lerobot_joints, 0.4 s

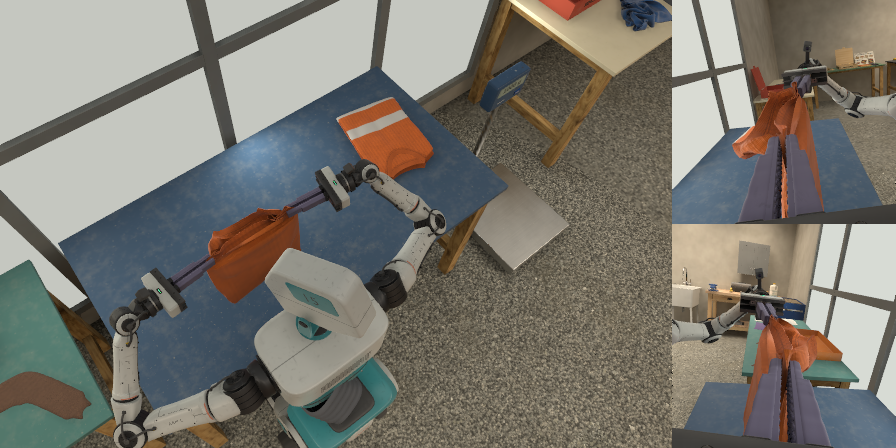R joints 48 65 -13 117 -39 60 -36, 381 -131 396, 13 99 -9, 99 -13 -1, 7. L joints 44 66 -10 118 -38 60 -37, 379 138 391, 13 -99 -9, -99 -13 1, 6. Torso joints 277. Base. Camera -295 249 1684, 38 -31 -87, -60 -80 3
{"right_j1.pos": 48.0, "right_j2.pos": 65.1, "right_j3.pos": -13.3, "right_j4.pos": 117.1, "right_j5.pos": -38.6, "right_j6.pos": 59.5, "right_j7.pos": -35.6, "right_grip.pos": 6, "left_j1.pos": 44.4, "left_j2.pos": 66.1, "left_j3.pos": -10.4, "left_j4.pos": 117.6, "left_j5.pos": -37.8, "left_j6.pos": 59.8, "left_j7.pos": -36.9, "left_grip.pos": 5, "t1.pos": 277.0, "forward.pos": 0.0, "left.pos": 0.0, "turn_left.pos": 0.0}

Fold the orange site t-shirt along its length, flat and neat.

{"right_j1.pos": 53.2, "right_j2.pos": 67.3, "right_j3.pos": -14.9, "right_j4.pos": 117.4, "right_j5.pos": -39.6, "right_j6.pos": 62.8, "right_j7.pos": -31.4, "right_grip.pos": 5, "left_j1.pos": 49.3, "left_j2.pos": 67.9, "left_j3.pos": -12.5, "left_j4.pos": 118.6, "left_j5.pos": -39.2, "left_j6.pos": 61.6, "left_j7.pos": -32.6, "left_grip.pos": 1, "t1.pos": 277.0, "forward.pos": -0.3, "left.pos": 0.0, "turn_left.pos": 0.0}
